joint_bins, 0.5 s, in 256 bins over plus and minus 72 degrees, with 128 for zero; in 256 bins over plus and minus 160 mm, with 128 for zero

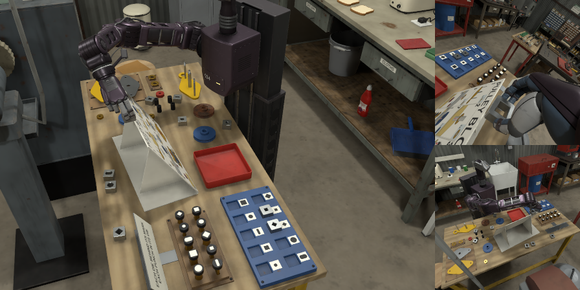R joints 109 7 -89 51 129 -76 -25, 543 94 1137, -18 5 -98, 27 96 0, 31, tips 13 18 104, 20 61 105, 5 61 105, -8 35 47, -18 35 43. Torso joints 629. Base. Camera 993 1001 1843, -51 -57 -65, -75 66 1

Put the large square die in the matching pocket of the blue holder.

130 128 127 147 125 140 145 50 128 128 128 128 128 128 128 128 128 128 128 128 128 128 128 127 128 128 128
